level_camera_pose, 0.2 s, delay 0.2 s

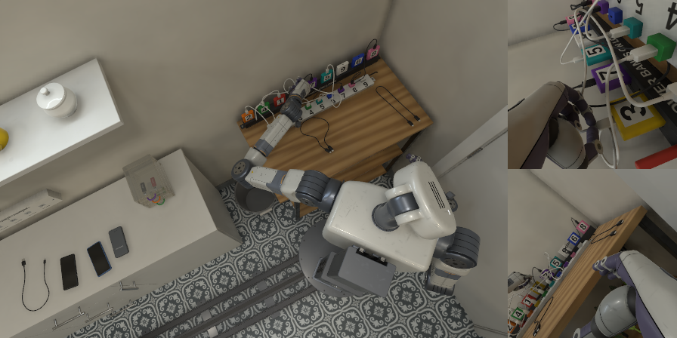R 485 1415 453, -92 -2 40, 40 -2 92, 96, tips 15 -12 123, 21 106 124, 4 106 125, -13 107 122, -28 104 102. L 16 1306 848, -39 44 80, -90 0 -44, 0, tips 18 -38 105, 20 -54 107, 7 -43 67, -10 -40 59, -22 -40 54. Base. Camera 2256, -13 94 32, 99 13 0
R621854363408498540540498592096t500500500i500500500m500500500r500500500l500500500 L504827462461544580410500456000t500500500i500500500m500500500r500500500l500500500 B500500500

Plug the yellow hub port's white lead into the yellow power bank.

R621854363408498540540499592096 L505825460461549578411500455012t499510501i497489500m500500507r500500506l500501504
